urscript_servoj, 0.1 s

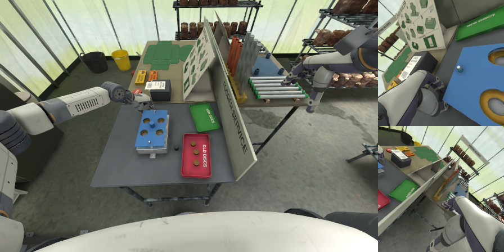R joints 98 89 -63 133 -92 89 -137, 398 -345 311, 0 0 -100, 100 0 0, 96, tips 15 -12 123, 21 106 124, 4 106 125, -13 107 122, -28 104 102. L joints 79 39 -97 76 90 -38 -7, 662 166 19, 0 0 -100, -73 68 -1, 18, tips 15 -28 124, 24 -61 125, 7 -60 126, -10 -40 66, -21 -39 60. Torso joints 632. Base. Head -6 52. Camera 124 -8 557, 61 -6 -79, -10 -99 0
servoj([1.7087, 1.5549, -1.1032, 2.3130, -1.6037, 1.5463, -2.3849]) # right
rq_move(0) # right
set_thumb([0.015, -0.012, 0.123]) # right
set_index([0.021, 0.106, 0.124]) # right
set_middle([0.004, 0.106, 0.125]) # right
set_ring([-0.013, 0.107, 0.122]) # right
set_little([-0.028, 0.104, 0.102]) # right
servoj([1.3841, 0.6842, -1.6925, 1.3316, 1.5643, -0.6565, -0.1269]) # left
rq_move(208) # left
set_thumb([0.015, -0.028, 0.124]) # left
set_index([0.024, -0.061, 0.125]) # left
set_middle([0.007, -0.060, 0.126]) # left
set_ring([-0.010, -0.040, 0.066]) # left
set_little([-0.021, -0.039, 0.060]) # left
set_torso([0.632])
set_base([0.000, 0.000, 0.0000])
set_head([-0.1022, 0.9092])

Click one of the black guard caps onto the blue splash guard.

rq_move(207) # left
set_thumb([0.014, -0.027, 0.124]) # left
set_index([0.024, -0.057, 0.125]) # left
set_middle([0.007, -0.062, 0.125]) # left
set_base([0.000, 0.000, 0.0002])
